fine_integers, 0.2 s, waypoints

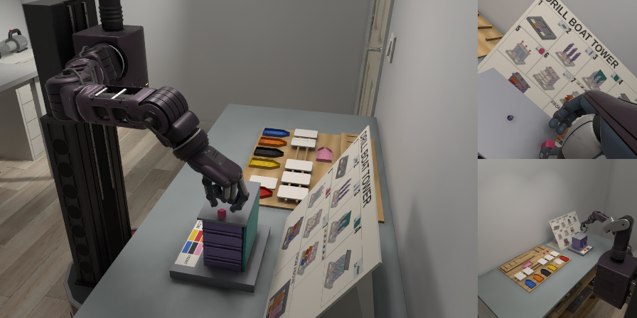R 527 -541 993, 1 1 -100, 100 -1 1, 24, tips 13 21 104, 20 57 105, 5 58 105, -8 34 54, -18 33 48. Base. Camera 687 -1152 1419, -19 86 -47, 98 22 1
52728,-54147,99340,-22350,-22062,-167,2436,1304,2060,10449,1991,5748,10523,502,5764,10492,-808,3426,5388,-1847,3332,4817,0,0,0

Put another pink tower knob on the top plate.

53850,-52032,100587,-22366,-22079,21,2796,1304,1862,10449,1991,5935,10522,502,5960,10505,-808,3431,5408,-1746,3326,4956,-1,2,-2
